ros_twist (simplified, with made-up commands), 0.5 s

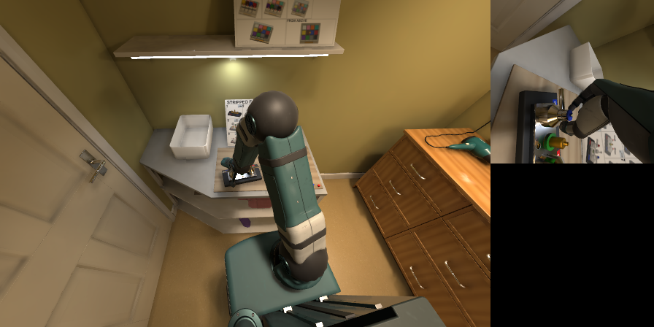R 545 113 110, 28 -29 -91, 74 67 1, 14, tips 15 26 124, 15 67 125, 7 44 73. Base. Head -12 52. Camera 14 157 821, 61 -13 -78, -21 -98 0

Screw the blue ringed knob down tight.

twist: {linear: {x: -0.005, y: 0.002, z: -0.001}, angular: {x: -0.56, y: -0.72, z: 0.60}}
gripper: {position: 0.014}
thumb: {thumb_x: 0.000, thumb_y: 0.000, thumb_z: 0.000}
index: {index_x: 0.000, index_y: 0.000, index_z: 0.000}
middle: {middle_x: 0.000, middle_y: 0.000, middle_z: 0.000}
cmd_vel: {linear: {x: 0.000, y: 0.000}, angular: {z: 0.000}}
head: {pan: 0.00, tilt: 0.00}
